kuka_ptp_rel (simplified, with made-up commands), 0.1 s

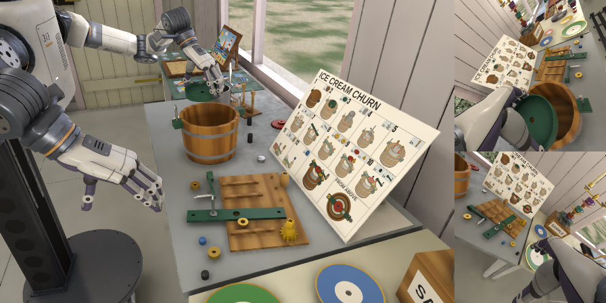R joints 19 141 -57 133 -44 6 159, 324 -467 988, 0 0 -100, 100 0 0, 96, tips 15 -12 123, 21 106 124, 4 106 125, -13 107 122, -28 104 102. L joints 61 32 -52 113 60 -83 19, 518 49 984, 0 1 -100, -69 73 1, 96, tips 15 16 120, 21 -108 123, 4 -107 125, -13 -104 122, -28 -100 105. Torso joints 668. Base. Camera 431 -895 1341, 15 83 -53, 98 -18 0

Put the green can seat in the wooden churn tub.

R: PTP_REL {A1 -0.06, A2 0.04, A3 0.04, A4 0.04, A5 0.01, A6 -0.05, A7 0.03}
L: PTP_REL {A1 -0.70, A2 -1.15, A3 -1.07, A4 -1.63, A5 -0.81, A6 1.51, A7 -1.85}
L: GRIP(93.7)
